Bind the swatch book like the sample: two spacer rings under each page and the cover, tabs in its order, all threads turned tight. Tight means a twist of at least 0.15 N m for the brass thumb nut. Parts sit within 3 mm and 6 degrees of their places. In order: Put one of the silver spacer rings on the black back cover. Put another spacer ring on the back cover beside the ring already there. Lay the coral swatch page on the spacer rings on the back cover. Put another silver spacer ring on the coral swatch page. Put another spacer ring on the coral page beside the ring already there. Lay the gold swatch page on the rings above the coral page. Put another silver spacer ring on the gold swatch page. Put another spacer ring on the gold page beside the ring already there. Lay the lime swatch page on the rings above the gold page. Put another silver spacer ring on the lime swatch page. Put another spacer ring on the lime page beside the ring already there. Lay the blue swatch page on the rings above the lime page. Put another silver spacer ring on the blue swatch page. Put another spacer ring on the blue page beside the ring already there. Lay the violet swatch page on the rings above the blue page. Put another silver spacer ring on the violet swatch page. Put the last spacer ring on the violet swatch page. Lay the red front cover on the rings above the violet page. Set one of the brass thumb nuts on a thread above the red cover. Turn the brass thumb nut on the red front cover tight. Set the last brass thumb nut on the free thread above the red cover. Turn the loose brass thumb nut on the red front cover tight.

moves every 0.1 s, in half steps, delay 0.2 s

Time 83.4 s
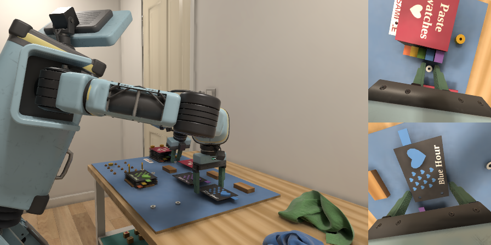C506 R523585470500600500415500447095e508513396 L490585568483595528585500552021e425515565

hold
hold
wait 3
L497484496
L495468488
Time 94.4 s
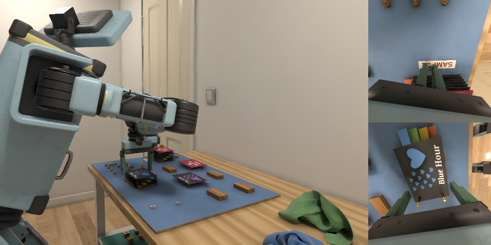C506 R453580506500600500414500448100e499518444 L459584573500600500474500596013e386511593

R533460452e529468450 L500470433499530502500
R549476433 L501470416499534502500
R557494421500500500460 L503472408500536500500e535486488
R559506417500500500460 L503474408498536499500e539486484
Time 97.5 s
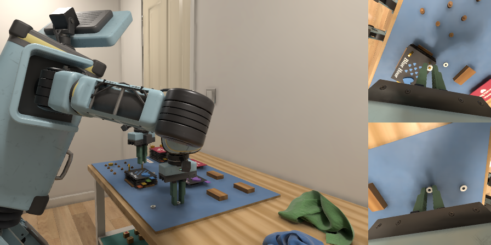C506 R496588447500600500414500449015e501512372 L457572512500600500561500579013e415508577

L500514500500500500515
L500506500
hold
hold
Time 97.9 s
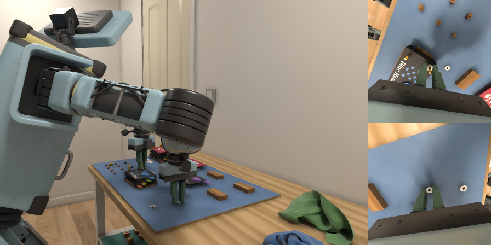C506 R496588447500600500414500449015e501512372 L457577512500600500561500580019e415510576

hold
hold
R496486503 L500484500
R491468509 L502466501
R478458527e513484524 L506452514e496466507
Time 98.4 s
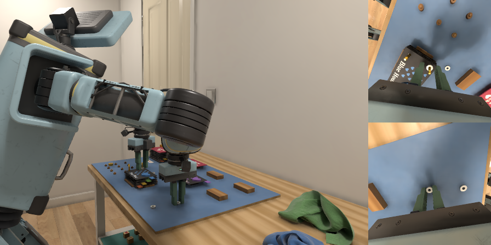C506 R496587447500600500414500449015e501512372 L457576512500600500561500580028e415510576

R461458548e523486549 L515450532
R445466566 L529468559
R435476577 L536494580
R431482580 L539506588
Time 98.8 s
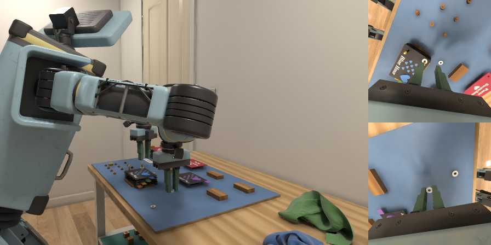C506 R488578456500600500414500449015e506510382 L461566519500600500561500579028e413503579

R431482580 L540506587
R431480582e509504614 L542506587502500501500
R431480582e500498616 L540508587
R431482580e492498615 L534508579
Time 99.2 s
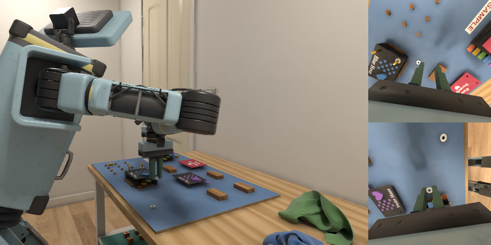C506 R473574474500600500414500449015e509512407 L470567538500600500561501579028e407504583

R431482580e483500612 L529506568
R431480582e475500610 L523502549
R431482580e468498605 L514500529
R438486572e466498590 L506504514
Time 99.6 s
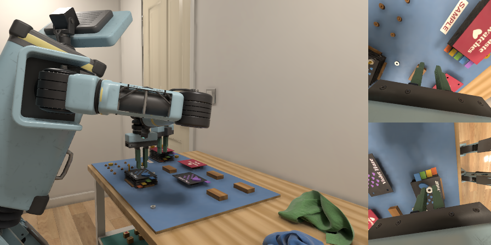C506 R457570492500600500414500449015e506511432 L477568552500600499561501579028e406504584

R447488561
R462498546
R476508531
R488510516
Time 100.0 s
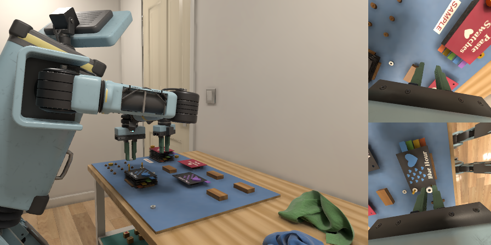C506 R446568506501600500414500449015e498511449 L477569554500600500561500579028e406505584

R496506504
hold
R501502498
hold
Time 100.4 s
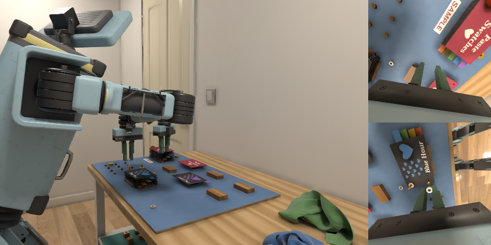C506 R444569508500600500414500449015e497512451 L477569554500600500561500579028e406505584

R500500500
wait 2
R505508494
R508518488
R505518489
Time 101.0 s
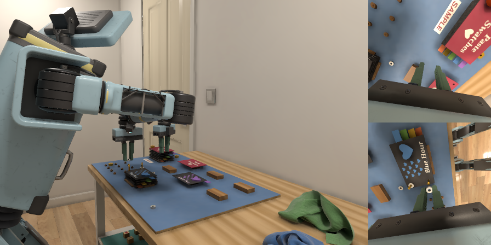C506 R444569507500600500414500449015e497513450 L477569554500600500561500579028e406505584

R504514497
R500514500
R500516500
R500522500
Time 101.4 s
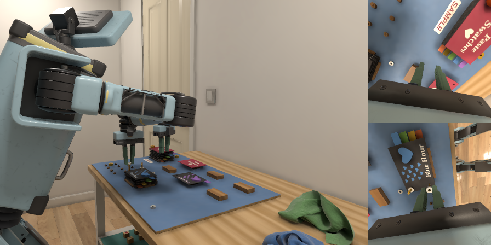C506 R445572506500600500414500448015e498514449 L477569554500600500561500579028e406505584

R500528500
R500524500
R500514500500500500513
R500506500
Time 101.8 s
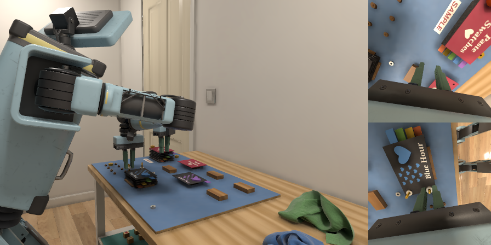C506 R445578506500600500414500449015e497518449 L477569554500600500561500579028e406505584

hold
hold
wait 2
R502484496500502500500 L507500486500504500540
R506470487498508499500 L515502470500506500540
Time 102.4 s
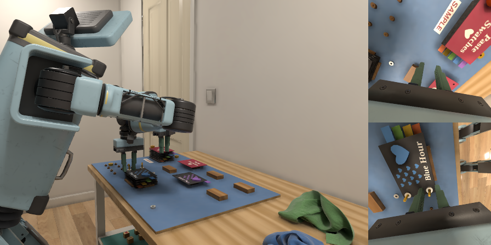C506 R445579506500600500414500449028e497518449 L477569554500600500561500579028e406505584

R518468464498512499500 L526504448500510500540
R530474439496514500500e530478448 L535506435500512500540e547500463
R540484419496516500500 L540506424500514500540e554500453
R543498409496518498500 L541506422501514498527e554504449
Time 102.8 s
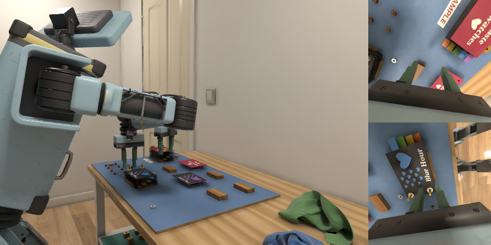C506 R448574500501600499411500454028e501514442 L481570546500600500565500576072e414505578

R543504408496518498500 L540508419501514498500e552508445
R543504408496516500500 L540508419500514500500e552506441
R543506408494516499500 L539508421500514500500
R546506407495518497500 L542506420500514500500
